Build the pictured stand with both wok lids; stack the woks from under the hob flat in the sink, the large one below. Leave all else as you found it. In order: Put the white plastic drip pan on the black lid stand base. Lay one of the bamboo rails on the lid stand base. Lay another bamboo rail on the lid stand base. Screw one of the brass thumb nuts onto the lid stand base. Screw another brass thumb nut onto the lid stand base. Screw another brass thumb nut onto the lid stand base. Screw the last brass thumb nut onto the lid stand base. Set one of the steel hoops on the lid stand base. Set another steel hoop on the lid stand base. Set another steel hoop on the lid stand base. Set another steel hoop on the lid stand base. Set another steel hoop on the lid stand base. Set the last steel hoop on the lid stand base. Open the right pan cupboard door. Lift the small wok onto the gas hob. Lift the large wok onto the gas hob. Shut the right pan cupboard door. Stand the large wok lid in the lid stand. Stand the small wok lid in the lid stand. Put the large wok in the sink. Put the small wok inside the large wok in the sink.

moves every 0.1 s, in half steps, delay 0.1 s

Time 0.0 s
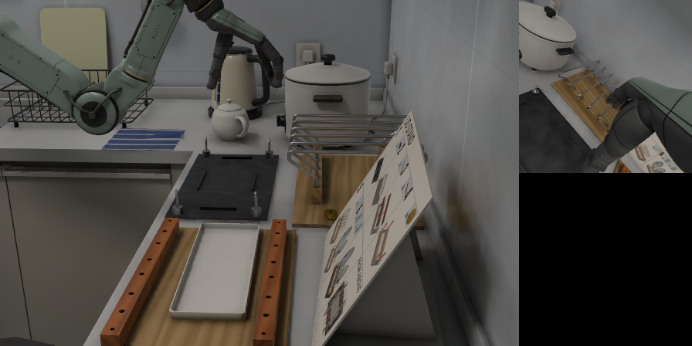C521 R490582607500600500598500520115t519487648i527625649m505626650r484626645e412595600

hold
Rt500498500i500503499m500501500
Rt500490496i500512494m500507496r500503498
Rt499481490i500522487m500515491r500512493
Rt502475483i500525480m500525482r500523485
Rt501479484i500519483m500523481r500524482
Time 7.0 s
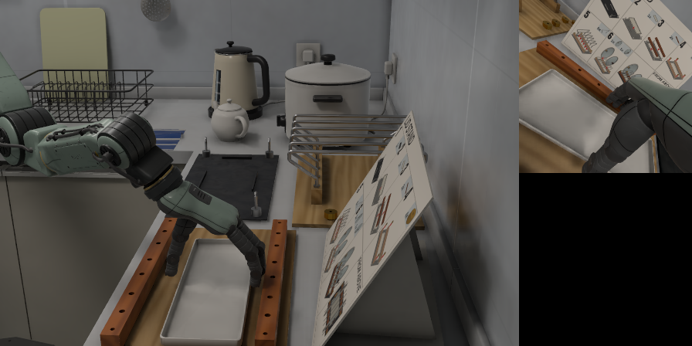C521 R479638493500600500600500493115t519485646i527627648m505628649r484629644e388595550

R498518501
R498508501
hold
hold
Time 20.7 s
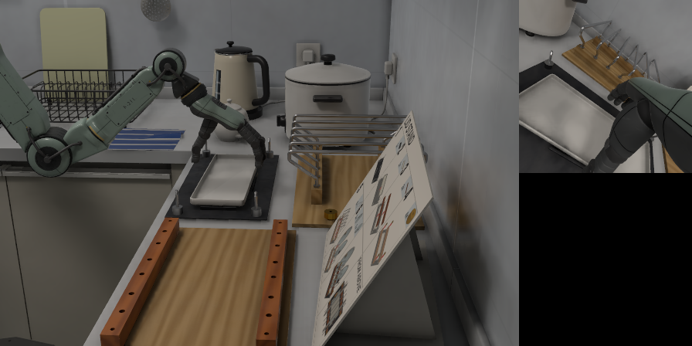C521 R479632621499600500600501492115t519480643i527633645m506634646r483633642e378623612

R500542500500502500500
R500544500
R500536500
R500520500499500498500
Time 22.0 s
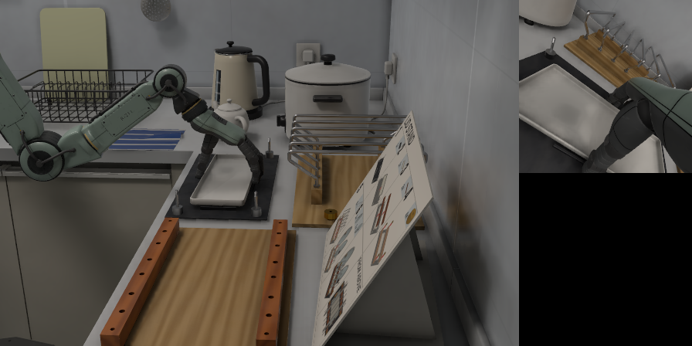C521 R479642621500600500600500492115t519486647i527626649m506626649r483624645e373626611

Rt500508502i500498501m500499500
R497504499r500499500
Rt500509503i500497501m500497501r500498501
R500502500i500494502
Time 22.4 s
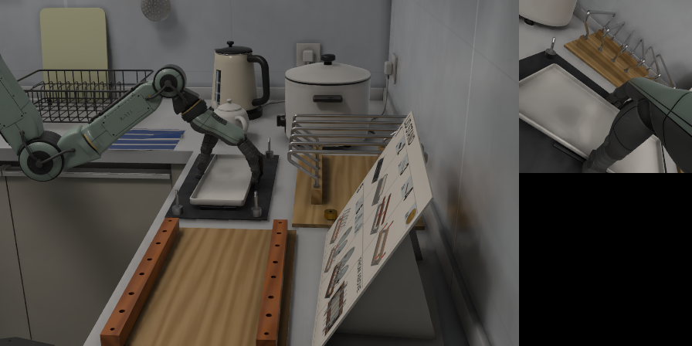C521 R479642621500600500600500492115t519487647i527626649m505627649r483623645e373626611

Rt500510503i500492502m500495501
hold
hold
hold
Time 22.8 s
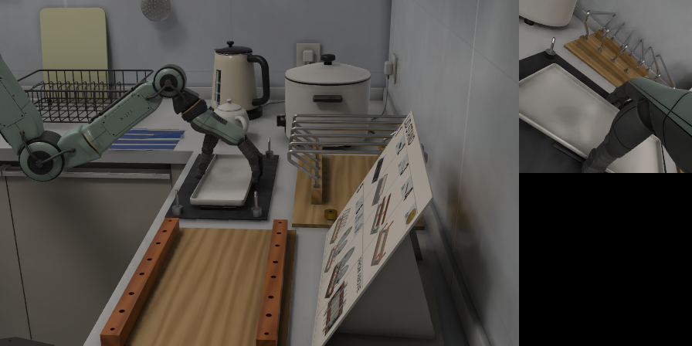C521 R479642621500600500600500492115t520487648i528625649m505625650r483623645e373626611

hold
R499504503
R500504504
hold
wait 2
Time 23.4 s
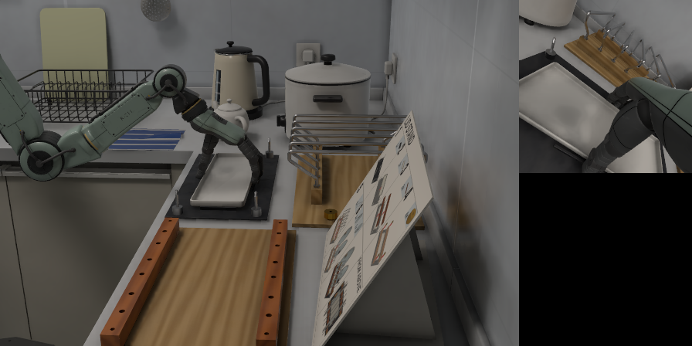C521 R479642622500600499600500491115t519487648i527625649m505625650r483623645e373626611

Rt499505501i500497501m500499500r500499500
Rt501500500i500499500m500500501r500500501
Rt500499500i500501500m500501500r500501500
Ri500501499r500501500
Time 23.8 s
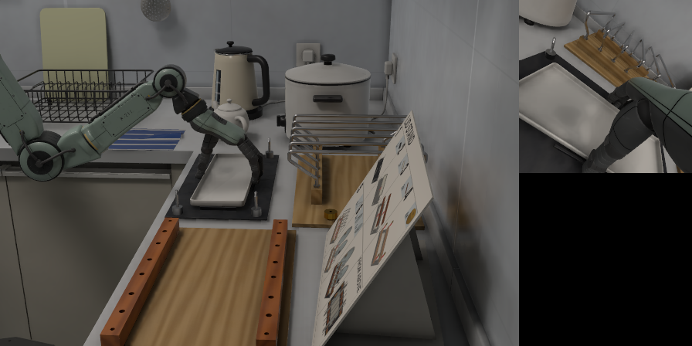C521 R479642622500600499600499491115t519487647i527625649m505625650r483623645e373626611

Rt500499500i500501499m500501500
Rt500499500i500502499m500501500r500502500
Rt500495497i500506496m500505497r500505498
Rt500491495i500508495m501508495r500510496
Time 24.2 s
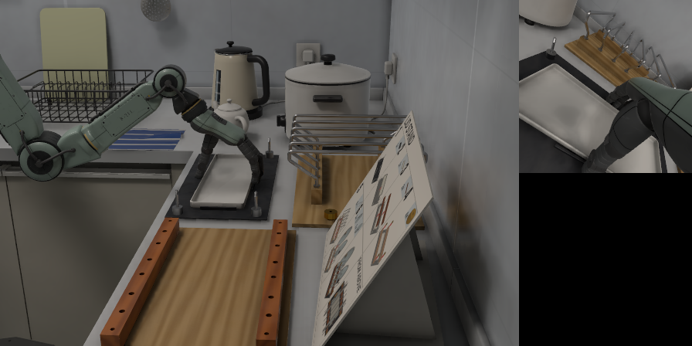C521 R479642622500600500600500491115t519485647i527627648m504627649r483624645e373626611

R500500500t500493496i500506496m501508495r500508496
Ri500503499m501503498
Ri500500501m500499500
Ri500499501m500498501
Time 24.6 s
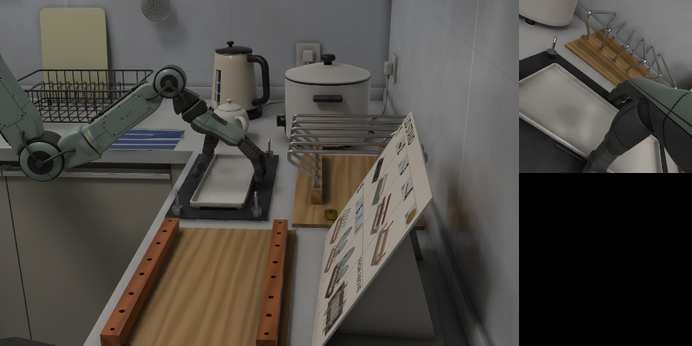C521 R479642622500600500600500492115t519477643i527634643m505635644r483634641e373626611

Rt500502500
hold
hold
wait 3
R500490500
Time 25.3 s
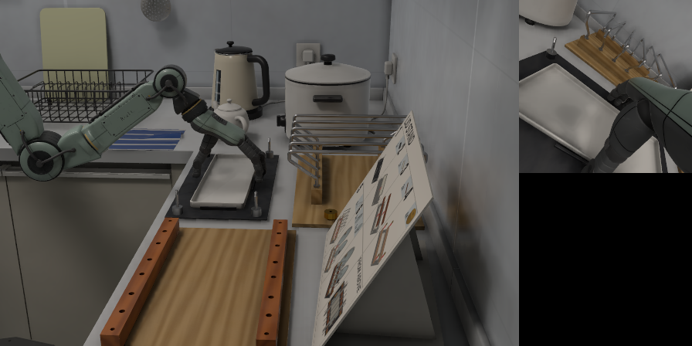C521 R479642622500600500600500492115t519479643i527633644m505633645r483634641e373626611

R500474500
R500464500
R500460500
R500468500
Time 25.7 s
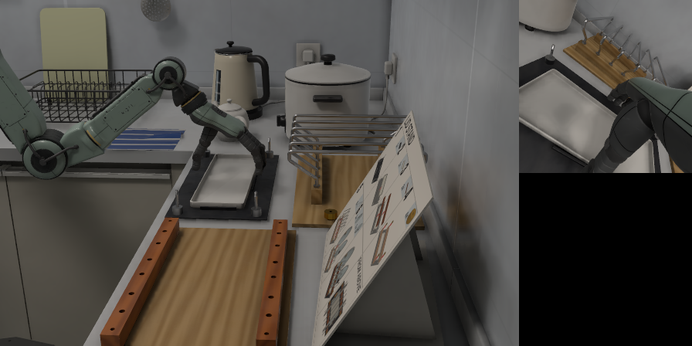C521 R479636622500600500600500492115t519479643i527633644m505633645r483634641e375625612

hold
R500498500
hold
hold
R503468490t500503502i500497502m500497502r501496502
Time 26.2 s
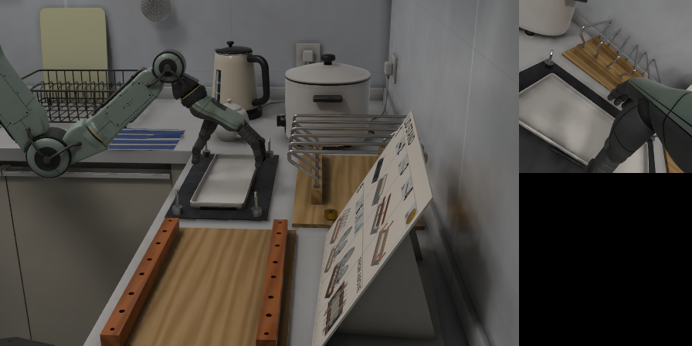C521 R479633622500600500600500492115t519479643i527633644m505633645r483634641e377624612

R505438474t500507504i500494504m500494504r501493504
R512446442501500497500t500510505i500491505m500491504r500490504
R516474414t500511504i500489504m500489503r500489502
R520494400499500498500t500511502i500488502m500489501r500489501
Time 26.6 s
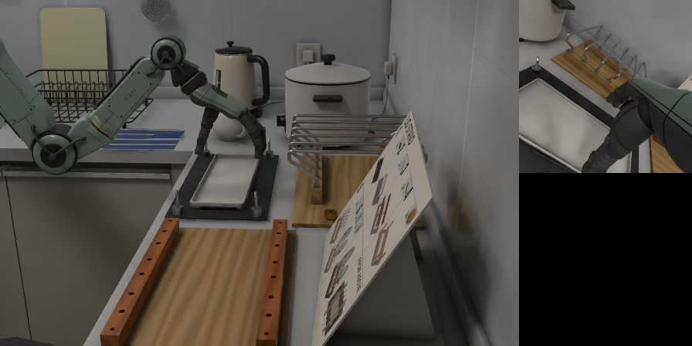C521 R481624613501600500600499492115t519487647i527626649m505626649r484625645e382621610

R520504396499500496500t500509500i500490500m500489500r500490500
R518508397500500496500t500509500i500491500m500490500r500490500
R519506398500500496500t500509500i500491500m500490500r500489500
R521506398499500496500t500510500i500490500m500489500r500489500
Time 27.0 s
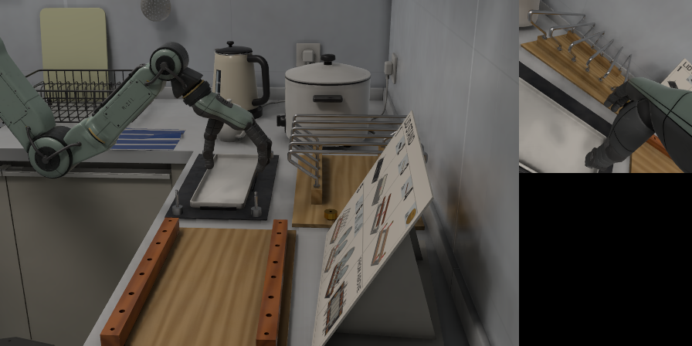C521 R485624590503600500600497492094t519499649i527612650m506612650r484612645e385619599

R521508398499500496500t500511500i500489500m500489500r500489500
R519508398498500494500t500510500i500489500m500489500r500489500
R518508397t500510500i500489500m500489500r500489500
R518506397499500496500t500510500i500489500m500489500r500489500
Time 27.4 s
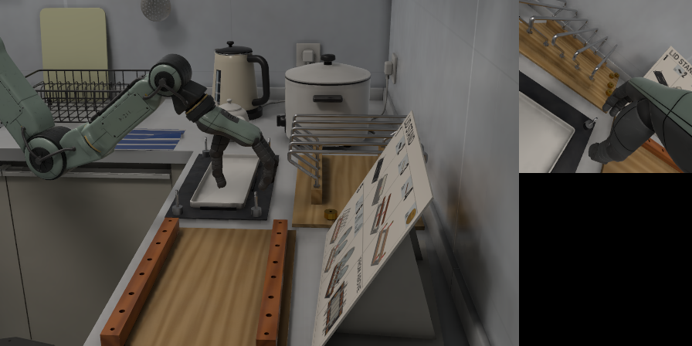C521 R490626567506600500600494492067t519512649i527598650m506598650r484598645e387617589

R519506398500500494500t500509500i500489500m500489500r500495500
R519508398t500509500i500495500m500495500r500495500
R519508398499502496500t500499500i500499500m499500500r500496500
R519506398498502494500t501507499i500494499m500497499
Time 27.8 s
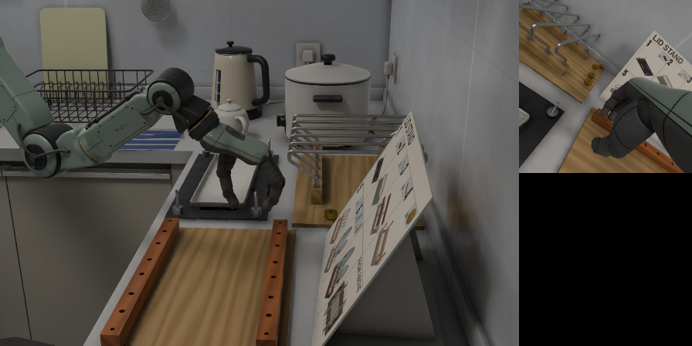C521 R495628545508600500599492493045t519523649i527587650m506587650r484589645e390611578

R519506398498500494500t500501500i500498500m500498500r500499500
R521508398t500504500
R521508400500500496500t500508499i500496500m500498500
R519506405500500494500t500501500i500501500m499500500
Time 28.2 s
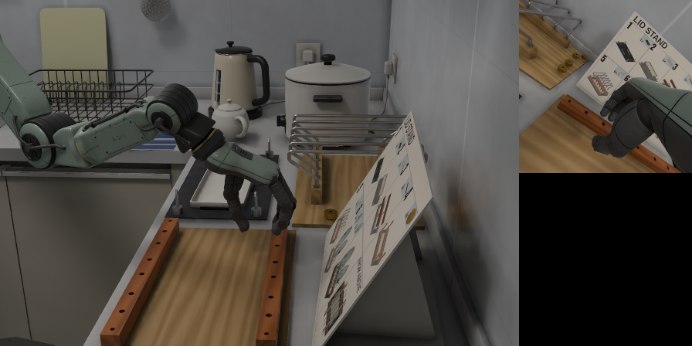C521 R499629522511599500599489493041t520526649i527585650m505586650r484587645e394602566

R516506408i500501500m499500500
R515504417499500496500m500501500r500499500
R515504428499502496500t500499500
R512504453
